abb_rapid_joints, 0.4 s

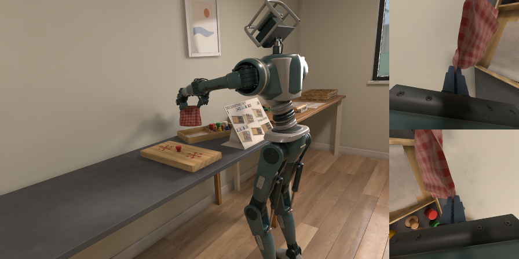R joints 91 4 -113 49 -120 56 -8, 727 -85 1029, 68 -19 -71, 67 -23 71, 3. L joints 81 9 -91 37 -93 30 95, 769 61 1033, 68 -37 -63, -60 21 -77, 3. Torso joints 483. Base. Camera -668 1257 1336, 71 -65 -25, -69 -72 -8
T_ROB_R: MoveAbsJ [91.3,3.6,-113.4,49.5,-120.0,56.1,-7.9], vmax, fine, tool0;
T_ROB_R: g_MoveTo 2.7;
T_ROB_L: MoveAbsJ [81.2,9.1,-91.4,36.7,-92.6,30.4,95.0], vmax, fine, tool0;
T_ROB_L: g_MoveTo 2.6;
Set_torso [483.0];
Set_base [0.0,0.0,0.0];

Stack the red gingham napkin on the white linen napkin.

T_ROB_R: MoveAbsJ [86.4,0.9,-114.7,42.5,-122.3,51.8,-7.8], vmax, fine, tool0;
T_ROB_R: g_MoveTo 0.0;
T_ROB_L: MoveAbsJ [76.3,5.6,-88.7,29.4,-90.1,24.9,86.8], vmax, fine, tool0;
T_ROB_L: g_MoveTo 0.0;
Set_base [0.1,-0.1,0.0];
